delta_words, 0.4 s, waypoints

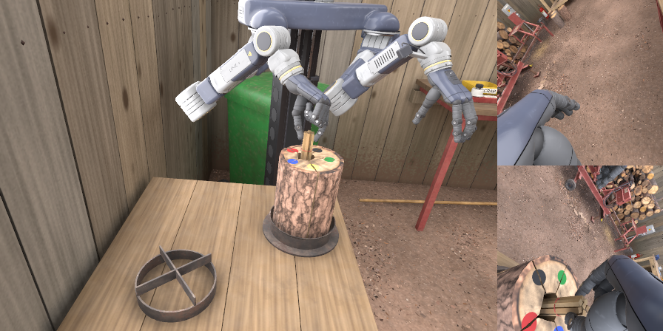R 159 303 708, -7 93 -35, 96 -3 -28, 10, tips 17 29 124, 15 64 125, 7 45 62, -10 43 56, -22 42 51. L 479 284 741, 0 100 0, -45 0 89, 96, tips 15 12 123, 21 -106 124, 4 -106 125, -13 -107 122, -28 -104 102. Base. Camera 586, 2 48 87, 100 -5 0

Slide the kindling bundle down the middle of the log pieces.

R down 41 tipaway 0 close 10t499508498i501492497m500500501r500500500l500500500 L right 0 B500501500
